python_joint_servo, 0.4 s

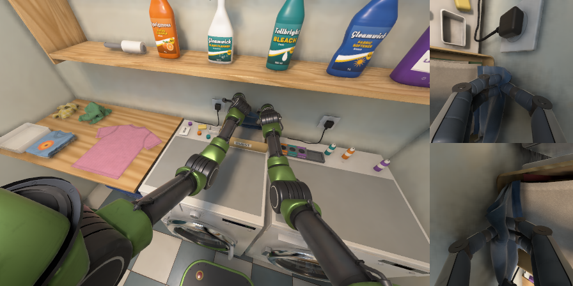R joints -14 49 53 -20 -27 -149, 907 -35 126, 60 16 -79, -80 7 -59, 3, tips 0 -10 142, 12 10 144, -12 10 144. L joints -13 52 55 -40 -39 -151, 907 125 163, 56 23 -79, 81 2 58, 0, tips 0 7 141, 12 -8 144, -12 -8 144. Torso joints 550. Base. Camera 114 22 706, 66 19 -73, 27 -96 0
right.servo_j([-0.240, 0.860, 0.929, -0.357, -0.464, -2.605])
right.gripper.move(0.003)
right.move_thumb(0.000, -0.010, 0.142)
right.move_index(0.012, 0.010, 0.144)
right.move_middle(-0.012, 0.010, 0.144)
left.servo_j([-0.228, 0.900, 0.966, -0.694, -0.673, -2.639])
left.gripper.move(0.000)
left.move_thumb(0.000, 0.007, 0.141)
left.move_index(0.012, -0.008, 0.144)
left.move_middle(-0.012, -0.008, 0.144)
torso.move(0.550)
base.move(0.000, 0.000, 0.000)

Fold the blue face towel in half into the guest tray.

right.servo_j([-0.240, 0.857, 0.922, -0.283, -0.508, -2.702])
right.gripper.move(0.000)
right.move_thumb(0.000, 0.015, 0.127)
right.move_index(0.012, -0.009, 0.135)
right.move_middle(-0.012, -0.010, 0.135)
left.servo_j([-0.223, 0.910, 0.938, -0.629, -0.744, -2.656])
left.move_thumb(0.000, -0.016, 0.127)
left.move_index(0.012, 0.010, 0.134)
left.move_middle(-0.012, 0.011, 0.134)
